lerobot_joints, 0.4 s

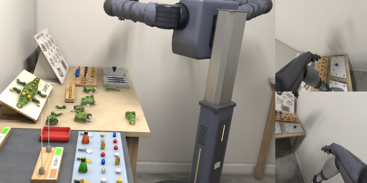R joints 28 105 -12 137 85 -65 48, 397 -337 348, 0 0 -100, 100 0 0, 96, tips 15 -12 123, 21 106 124, 4 106 125, -13 107 122, -28 104 102. L joints 91 13 -69 84 54 -97 63, 611 -3 375, 0 0 -100, -100 0 0, 96, tips 15 12 123, 21 -106 124, 4 -106 125, -13 -107 122, -28 -104 102. Torso joints 795. Base. Camera -934 1246 527, 71 -64 -29, -64 -76 9
{"right_j1.pos": 27.8, "right_j2.pos": 105.4, "right_j3.pos": -11.6, "right_j4.pos": 136.8, "right_j5.pos": 85.4, "right_j6.pos": -64.6, "right_j7.pos": 47.5, "right_grip.pos": 100, "right_thumb_x.pos": 14.9, "right_thumb_y.pos": -12.0, "right_thumb_z.pos": 123.1, "right_index_x.pos": 21.1, "right_index_y.pos": 105.6, "right_index_z.pos": 124.2, "right_middle_x.pos": 3.9, "right_middle_y.pos": 106.3, "right_middle_z.pos": 125.3, "right_ring_x.pos": -12.6, "right_ring_y.pos": 106.7, "right_ring_z.pos": 121.6, "right_little_x.pos": -28.2, "right_little_y.pos": 104.3, "right_little_z.pos": 102.2, "left_j1.pos": 90.9, "left_j2.pos": 12.8, "left_j3.pos": -68.7, "left_j4.pos": 84.4, "left_j5.pos": 53.7, "left_j6.pos": -96.6, "left_j7.pos": 62.7, "left_grip.pos": 100, "left_thumb_x.pos": 15.1, "left_thumb_y.pos": 12.0, "left_thumb_z.pos": 123.1, "left_index_x.pos": 21.1, "left_index_y.pos": -105.7, "left_index_z.pos": 124.2, "left_middle_x.pos": 4.0, "left_middle_y.pos": -106.2, "left_middle_z.pos": 125.3, "left_ring_x.pos": -12.5, "left_ring_y.pos": -106.9, "left_ring_z.pos": 121.6, "left_little_x.pos": -28.1, "left_little_y.pos": -104.4, "left_little_z.pos": 102.2, "t1.pos": 794.7, "forward.pos": 0.0, "left.pos": 0.0, "turn_left.pos": 0.0}

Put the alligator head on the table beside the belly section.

{"right_j1.pos": 27.0, "right_j2.pos": 105.0, "right_j3.pos": -10.8, "right_j4.pos": 136.8, "right_j5.pos": 85.0, "right_j6.pos": -64.9, "right_j7.pos": 47.8, "right_grip.pos": 100, "right_thumb_x.pos": 14.9, "right_thumb_y.pos": -12.0, "right_thumb_z.pos": 123.1, "right_index_x.pos": 21.1, "right_index_y.pos": 105.6, "right_index_z.pos": 124.2, "right_middle_x.pos": 3.9, "right_middle_y.pos": 106.3, "right_middle_z.pos": 125.3, "right_ring_x.pos": -12.6, "right_ring_y.pos": 106.7, "right_ring_z.pos": 121.6, "right_little_x.pos": -28.2, "right_little_y.pos": 104.3, "right_little_z.pos": 102.2, "left_j1.pos": 90.9, "left_j2.pos": 12.8, "left_j3.pos": -68.7, "left_j4.pos": 84.4, "left_j5.pos": 53.7, "left_j6.pos": -96.6, "left_j7.pos": 62.7, "left_grip.pos": 100, "left_thumb_x.pos": 15.1, "left_thumb_y.pos": 12.0, "left_thumb_z.pos": 123.1, "left_index_x.pos": 21.1, "left_index_y.pos": -105.7, "left_index_z.pos": 124.2, "left_middle_x.pos": 4.0, "left_middle_y.pos": -106.2, "left_middle_z.pos": 125.3, "left_ring_x.pos": -12.5, "left_ring_y.pos": -106.9, "left_ring_z.pos": 121.6, "left_little_x.pos": -28.1, "left_little_y.pos": -104.4, "left_little_z.pos": 102.2, "t1.pos": 794.7, "forward.pos": 0.1, "left.pos": 0.0, "turn_left.pos": 12.3}
